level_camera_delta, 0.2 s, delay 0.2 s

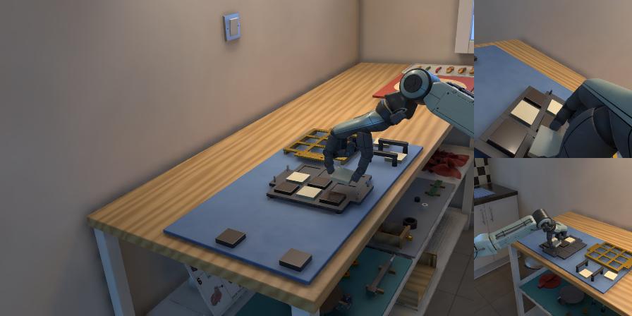R 215 484 1005, -21 97 -7, -83 -14 54, 28, tips 21 23 149, 20 85 150, 8 54 78, -13 50 69. Camera 559, -4 39 92, 100 9 0

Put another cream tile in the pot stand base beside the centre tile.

R499511500501500500485t501507499i501493499m500500500r500500500
